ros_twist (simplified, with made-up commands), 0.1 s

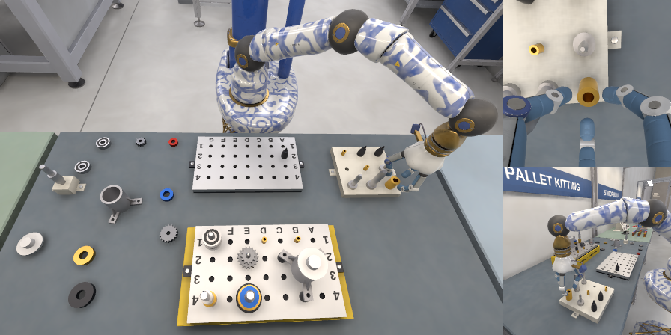R 490 424 937, -1 -1 -100, 58 82 -2, 40, tips 0 -28 147, 24 14 147, -24 14 147. Base. Camera 820 -50 1525, -53 6 -85, 3 100 5

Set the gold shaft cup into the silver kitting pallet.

twist: {linear: {x: 0.000, y: 0.000, z: 0.000}, angular: {x: 0.00, y: 0.00, z: 0.00}}
gripper: {position: 0.040}
thumb: {thumb_x: 0.000, thumb_y: 0.000, thumb_z: 0.000}
index: {index_x: 0.000, index_y: 0.000, index_z: 0.000}
middle: {middle_x: 0.000, middle_y: 0.000, middle_z: 0.000}
cmd_vel: {linear: {x: 0.000, y: 0.000}, angular: {z: 0.00}}
